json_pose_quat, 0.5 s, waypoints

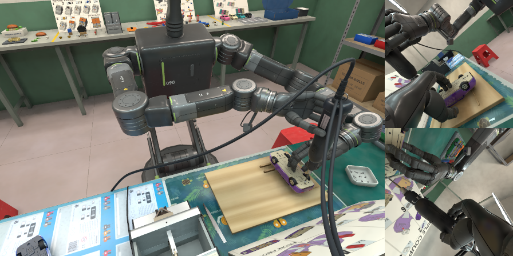R 624 228 997, 99 12 3, -12 99 -7, 35, tips 16 21 124, 21 71 126, 4 71 125, -11 70 122, -28 69 109. L 567 261 796, 3 -50 -87, 0 87 -50, 48, tips 15 -16 124, 24 -78 125, 6 -78 125, -10 -40 66, -22 -39 60. Base. Camera 907 -180 1312, -76 22 -61, 29 96 -2
{"right": {"position": [0.624, 0.228, 0.997], "rotation": [0.716, -0.068, 0.694, 0.016], "gripper": 0.035, "thumb": [0.016, 0.021, 0.124], "index": [0.021, 0.071, 0.126], "middle": [0.004, 0.071, 0.125], "ring": [-0.011, 0.070, 0.122], "little": [-0.028, 0.069, 0.109]}, "left": {"position": [0.567, 0.261, 0.796], "rotation": [0.013, -0.004, 0.966, -0.259], "gripper": 0.048, "thumb": [0.015, -0.016, 0.124], "index": [0.024, -0.078, 0.125], "middle": [0.006, -0.078, 0.125], "ring": [-0.010, -0.040, 0.066], "little": [-0.022, -0.039, 0.060]}, "base": [0.000, 0.000, 0.000]}

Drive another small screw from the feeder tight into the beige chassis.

{"right": {"position": [0.626, 0.232, 0.992], "rotation": [0.717, -0.067, 0.693, 0.015], "gripper": 0.020, "thumb": [0.009, 0.057, 0.111], "index": [0.020, 0.051, 0.120], "middle": [0.004, 0.062, 0.122], "ring": [-0.011, 0.068, 0.121], "little": [-0.028, 0.066, 0.109]}, "left": {"position": [0.566, 0.263, 0.781], "rotation": [0.005, -0.006, 0.971, -0.239], "gripper": 0.033, "middle": [0.006, -0.062, 0.122], "ring": [-0.010, -0.039, 0.066], "little": [-0.021, -0.039, 0.060]}}
